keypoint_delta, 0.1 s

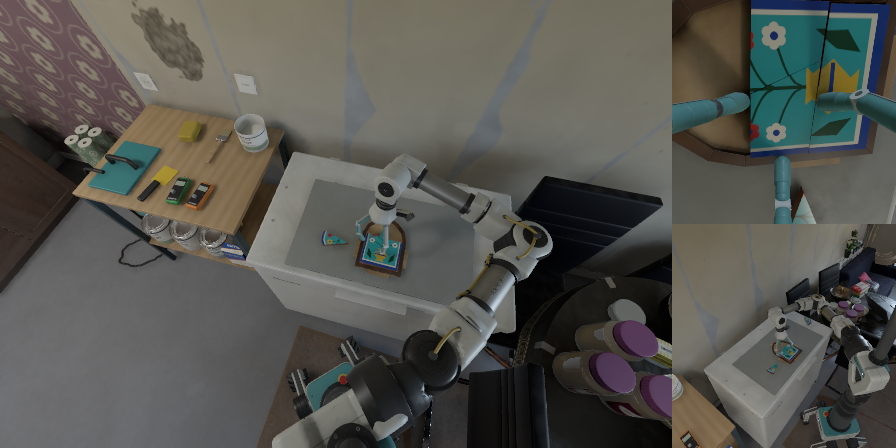R 133 892 409, -5 99 -15, -71 -14 -69, 66, tips 0 -40 199, 34 19 199, -35 19 200. Base. Camera 931, 0 88 47, 100 0 0

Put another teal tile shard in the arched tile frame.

R499491502509501509493498489t500492500i509505500m493504500 B500500500
